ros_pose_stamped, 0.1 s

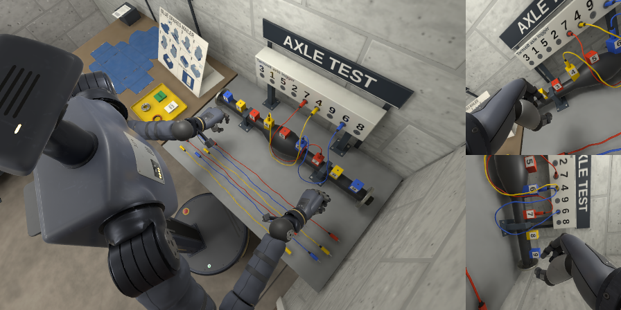R 527 -268 165, 63 -35 -69, 65 72 23, 11, tips 15 28 124, 15 66 125, 6 43 74, -10 40 66, -21 39 60. L 369 186 197, 27 8 -96, -89 -36 -28, 12, tips 15 -28 124, 15 -66 125, 7 -43 74, -10 -40 66, -21 -39 60. Base. Camera 270 -334 1027, 7 42 -91, 88 -46 -14
right_pose: {position: {x: 0.5273, y: -0.2682, z: 0.1652}, orientation: {x: 0.371, y: 0.841, z: -0.036, w: 0.393}}
right_gripper: {position: 0.0111}
right_thumb: {thumb_x: 0.0154, thumb_y: 0.0284, thumb_z: 0.1240}
right_index: {index_x: 0.0155, index_y: 0.0658, index_z: 0.1248}
right_middle: {middle_x: 0.0059, middle_y: 0.0430, middle_z: 0.0743}
right_ring: {ring_x: -0.0102, ring_y: 0.0402, ring_z: 0.0658}
right_little: {little_x: -0.0212, little_y: 0.0394, little_z: 0.0596}
left_pose: {position: {x: 0.3695, y: 0.1857, z: 0.1973}, orientation: {x: -0.820, y: 0.554, z: -0.089, w: 0.108}}
left_gripper: {position: 0.0116}
left_thumb: {thumb_x: 0.0151, thumb_y: -0.0278, thumb_z: 0.1241}
left_index: {index_x: 0.0151, index_y: -0.0657, index_z: 0.1253}
left_middle: {middle_x: 0.0065, middle_y: -0.0431, middle_z: 0.0740}
left_ring: {ring_x: -0.0098, ring_y: -0.0401, ring_z: 0.0658}
left_little: {little_x: -0.0213, little_y: -0.0389, little_z: 0.0599}
base: {forward: 0.0000, left: 0.0000, turn_left: 0.000}

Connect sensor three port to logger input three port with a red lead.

right_pose: {position: {x: 0.5302, y: -0.3013, z: 0.1311}, orientation: {x: 0.419, y: 0.819, z: -0.100, w: 0.378}}
right_gripper: {position: 0.0114}
right_thumb: {thumb_x: 0.0154, thumb_y: 0.0286, thumb_z: 0.1240}
right_index: {index_x: 0.0153, index_y: 0.0656, index_z: 0.1247}
right_middle: {middle_x: 0.0057, middle_y: 0.0431, middle_z: 0.0745}
right_ring: {ring_x: -0.0102, ring_y: 0.0401, ring_z: 0.0658}
right_little: {little_x: -0.0209, little_y: 0.0395, little_z: 0.0597}
left_pose: {position: {x: 0.3560, y: 0.1945, z: 0.1742}, orientation: {x: -0.815, y: 0.563, z: -0.017, w: 0.136}}
left_gripper: {position: 0.0115}
left_thumb: {thumb_x: 0.0146, thumb_y: -0.0270, thumb_z: 0.1242}
left_index: {index_x: 0.0149, index_y: -0.0653, index_z: 0.1253}
left_middle: {middle_x: 0.0065, middle_y: -0.0431, middle_z: 0.0741}
left_ring: {ring_x: -0.0099, ring_y: -0.0401, ring_z: 0.0653}
left_little: {little_x: -0.0211, little_y: -0.0390, little_z: 0.0599}
